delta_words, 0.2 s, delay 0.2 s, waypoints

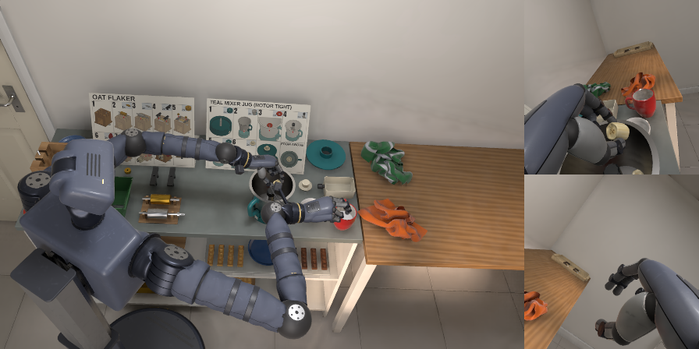R 290 1128 758, 69 71 12, 71 -70 11, 44, tips 15 17 124, 24 76 125, 7 76 125, -10 41 66, -22 39 59. L 114 1242 965, 47 85 -25, -86 37 -35, 12, tips 15 -27 124, 15 -63 126, 7 -45 65, -10 -42 57, -22 -41 53. Base. Camera 1460, 4 78 63, 100 -5 0

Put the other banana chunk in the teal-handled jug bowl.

R left 1 tipaway 0 open 1t500500500m500501500r500500499l501500499 L right 8 away 3 tipaway 0 close 12t500493499i501507498m500500500r500500500l501500500 B500500500
